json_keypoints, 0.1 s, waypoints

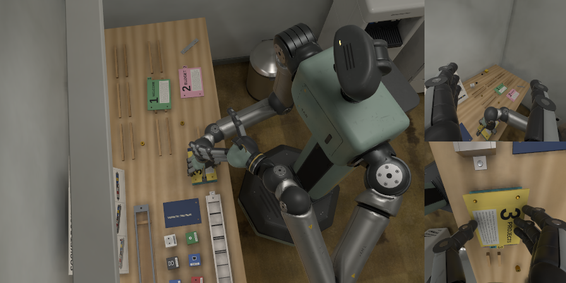R 433 -176 55, 0 1 -100, 94 -34 0, 66, tips 0 -42 145, 23 55 146, 0 42 147, -23 43 147. L 423 -107 622, 31 -92 -24, -94 -33 4, 126, tips 0 76 145, 23 -74 147, 0 -74 147, -23 -74 147. Base. Camera 626 278 1758, -15 -30 -94, -88 47 -1
{"right": {"points": [432.6, -176.9, 175.4, 392.7, -161.1, 55.3, 473.7, -190.1, 55.4], "thumb": [0.0, -42.0, 145.1], "index": [23.0, 55.0, 146.4], "middle": [0.0, 41.7, 146.6], "ring": [-23.0, 42.6, 146.7]}, "left": {"points": [385.7, 3.1, 651.1, 354.3, -131.4, 625.4, 492.0, -83.1, 619.1], "thumb": [0.0, 75.7, 144.9], "index": [23.0, -74.1, 146.5], "middle": [0.0, -74.1, 146.5], "ring": [-23.0, -74.1, 146.5]}, "base": [0.0, 0.0, 0.000]}

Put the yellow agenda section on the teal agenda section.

{"right": {"points": [431.0, -178.2, 175.4, 397.2, -164.6, 55.6, 464.6, -188.6, 55.2], "thumb": [0.0, -33.0, 144.1], "index": [23.0, 42.5, 146.8], "middle": [0.0, 41.4, 146.6], "ring": [-23.0, 43.2, 146.7]}, "left": {"points": [385.3, 3.6, 651.1, 353.9, -130.9, 625.3, 491.6, -82.6, 619.2]}, "base": [0.1, -0.1, 0.000]}
